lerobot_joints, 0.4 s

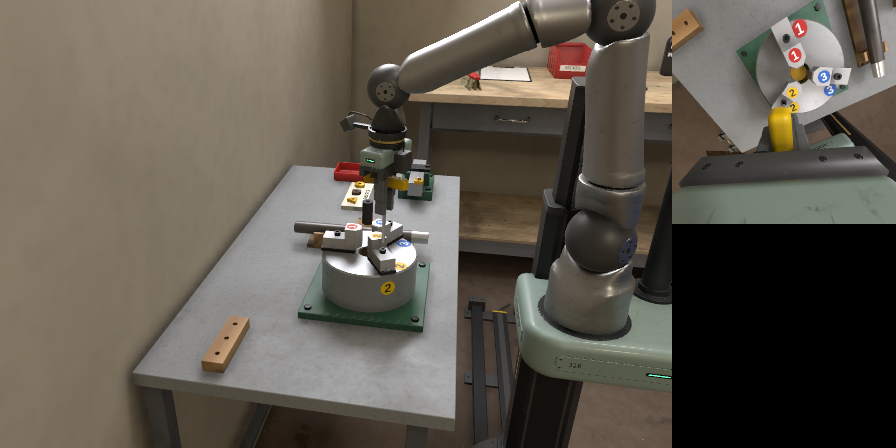R joints 46 2 -46 115 2 63 -161, 32 -387 233, 0 0 -100, -93 38 0, 17. Torso joints 418. Base. Camera 1021 -273 677, -88 -18 -44, -20 98 0
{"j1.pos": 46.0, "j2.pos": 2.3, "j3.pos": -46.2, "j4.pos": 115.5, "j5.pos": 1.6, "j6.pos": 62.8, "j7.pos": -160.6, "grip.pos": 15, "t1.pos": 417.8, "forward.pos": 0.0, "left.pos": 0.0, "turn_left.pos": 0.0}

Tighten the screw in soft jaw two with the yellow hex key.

{"j1.pos": 46.3, "j2.pos": 3.2, "j3.pos": -46.3, "j4.pos": 116.6, "j5.pos": 2.4, "j6.pos": 61.0, "j7.pos": -161.2, "grip.pos": 0, "t1.pos": 417.8, "forward.pos": -0.1, "left.pos": 0.0, "turn_left.pos": 0.0}
